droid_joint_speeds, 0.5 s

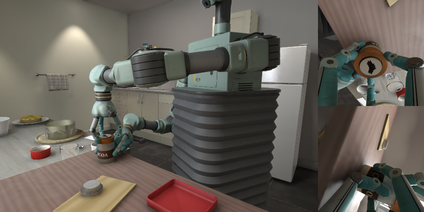R joints 2 16 -8 107 -129 66 127, 472 -74 25, 51 79 -34, 45 9 89, 57, tips 0 27 102, 10 9 148, -60 36 147. L joints 82 -1 -92 74 -129 103 83, 502 -84 98, 0 -1 -100, 77 63 0, 64, tips 0 39 146, 35 -19 146, -36 -21 146. Torso joints 406. Base. Camera 578 672 341, -37 -92 -16, -93 37 0

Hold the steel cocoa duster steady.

[0.00, 0.00, 0.00, 0.00, 0.00, 0.00, 0.00, 0.70, 0.000, 0.000, 0.000, 0.000, 0.000, 0.000, 0.000, 0.000, 0.000, -0.15, -0.01, 0.25, 0.01, -0.37, 0.29, 1.79, 0.65, 0.000, 0.000, 0.000, -0.002, -0.002, 0.000, 0.000, 0.000, 0.000, 0.001, 0.000, 0.000, 0.000]
